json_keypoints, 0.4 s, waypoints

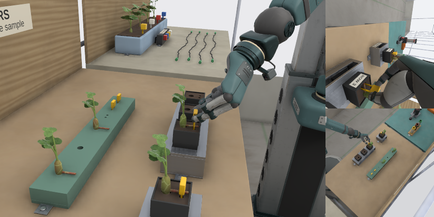R 489 -387 947, 1 -73 -69, 98 14 -13, 7, tips 16 31 124, 15 61 126, 7 45 62. Base. Camera 1035 -335 1199, -89 -21 -41, -25 97 5
{"arm": {"points": [487.5, -299.6, 1029.3, 475.6, -388.5, 948.5, 502.2, -384.7, 945.0], "thumb": [16.3, 31.2, 124.3], "index": [15.4, 61.4, 125.7], "middle": [6.6, 45.2, 62.2]}, "base": [0.0, 0.0, 0.000]}

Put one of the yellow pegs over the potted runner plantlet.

{"arm": {"points": [487.5, -299.6, 1029.3, 469.6, -389.4, 949.4, 508.0, -383.9, 944.2], "thumb": [15.5, 23.1, 124.4], "index": [15.4, 70.5, 125.8], "middle": [6.6, 44.2, 69.2]}}
